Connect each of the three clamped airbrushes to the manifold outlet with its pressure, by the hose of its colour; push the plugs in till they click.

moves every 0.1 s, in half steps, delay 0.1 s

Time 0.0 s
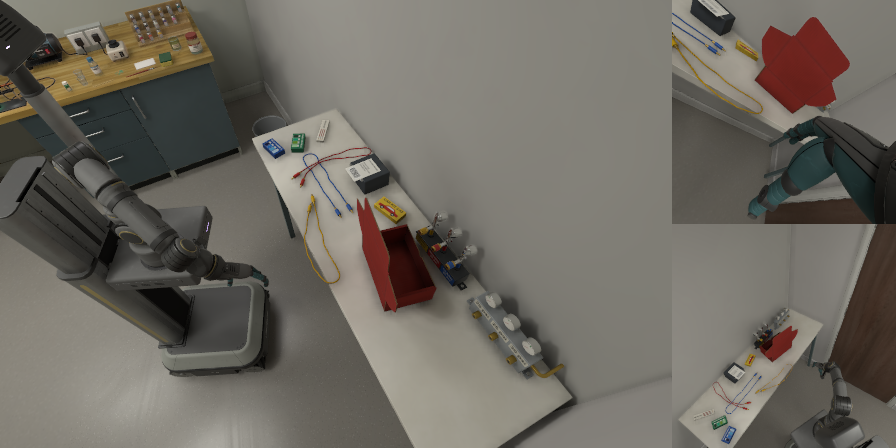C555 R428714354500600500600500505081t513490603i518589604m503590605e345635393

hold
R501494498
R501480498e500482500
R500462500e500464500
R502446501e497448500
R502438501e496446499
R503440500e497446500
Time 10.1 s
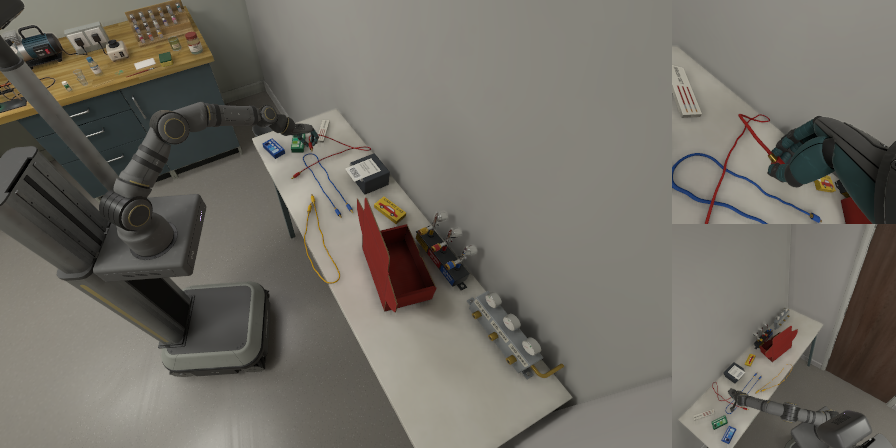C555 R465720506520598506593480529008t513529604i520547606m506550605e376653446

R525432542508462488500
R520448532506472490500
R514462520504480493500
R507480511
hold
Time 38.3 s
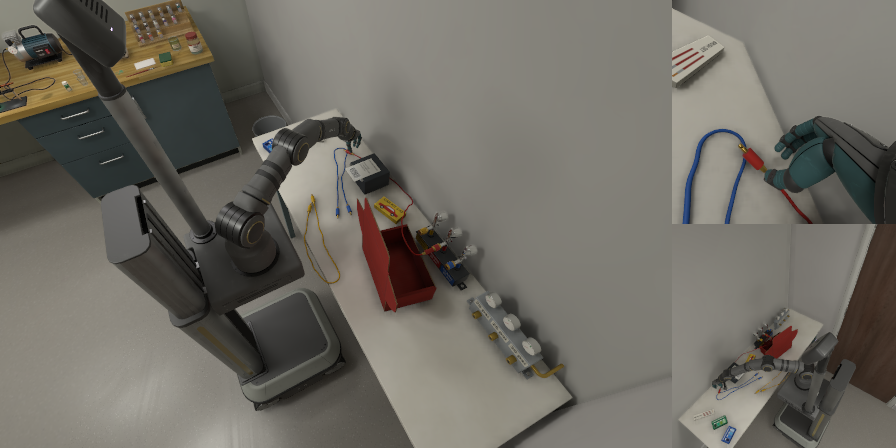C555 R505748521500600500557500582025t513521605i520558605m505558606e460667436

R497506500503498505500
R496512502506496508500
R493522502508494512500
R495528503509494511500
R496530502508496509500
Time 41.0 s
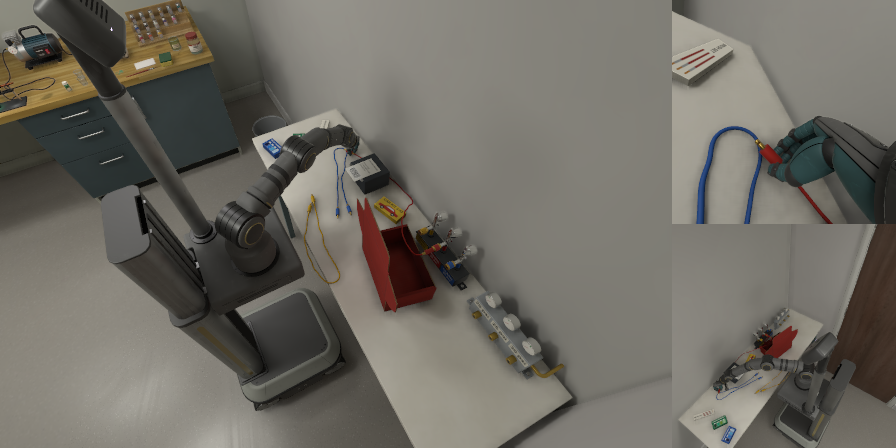C555 R504755523492600505553500584007t513529604i519550605m505547605e464673434

hold
R503484497
R505464494
R512436489500504500500
R520412483500508500500
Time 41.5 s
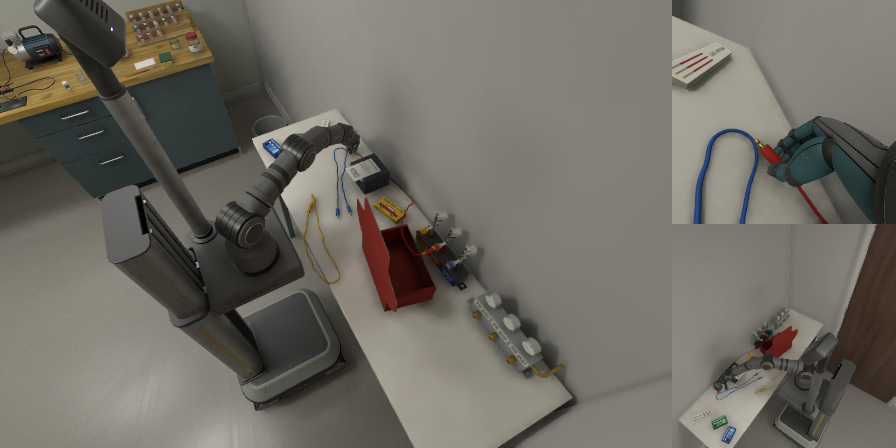C555 R504750522492600506554500584007t513529604i519550606m505547605e464669433

R530392473497514500500
R538380464497518500500
R545374457497520500500
R546374455497520500500
R543374452497518500500
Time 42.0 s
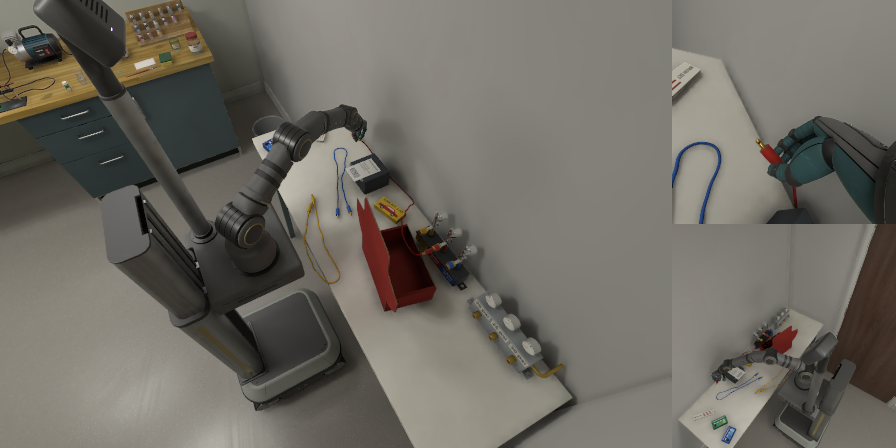C555 R512726515493600505564501577007t513529604i519550606m505547605e462653427

R540374453496516499500
R534372450497516497500
R529372451497516500500
R521372447497516500500
R518374445496518499500
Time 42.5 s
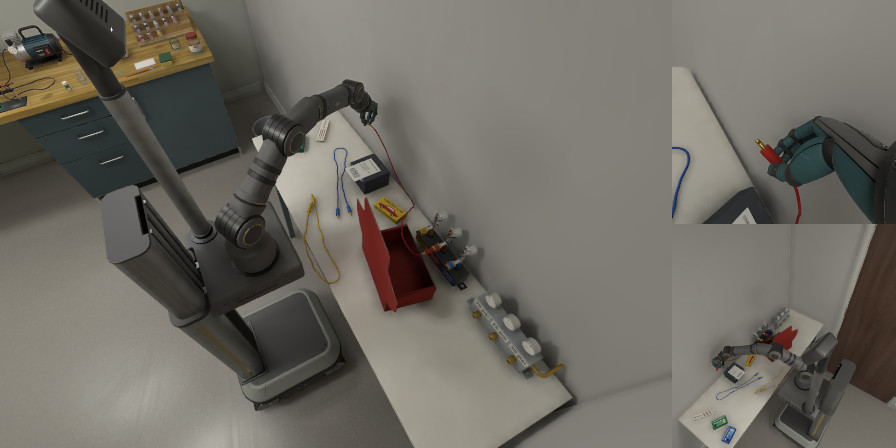C555 R519699505494600504573502569007t513529604i519550606m505547605e459642420

R512376437496520499500
R507380430494524500500
R497386419494526500500t501516494m500492496
R490396410494526500500
R479410398494522500500
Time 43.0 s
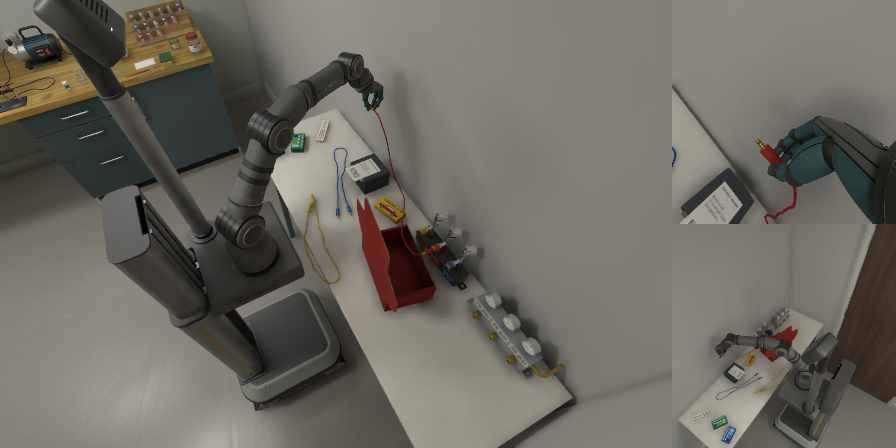C555 R520674490495600501583504555007t513529604i519550606m505547605e452631411

R468424389496518499500
R458440383497514500500
R450454379497510500500
R446464378497508500500
R446472381497508500500
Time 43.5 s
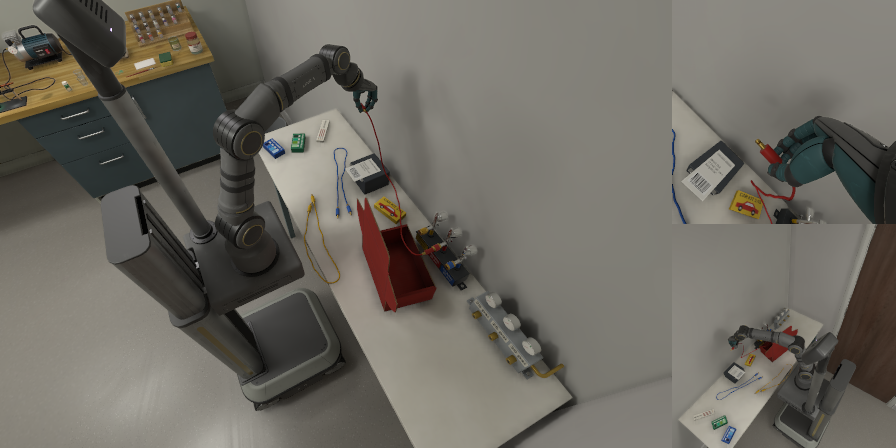C555 R511661465495600500589504546007t513529604i519550606m505547605e438620393

R450478392497510500500
R460484408497510500500
R470488430496510502500
R479492451496508502500
R488496471
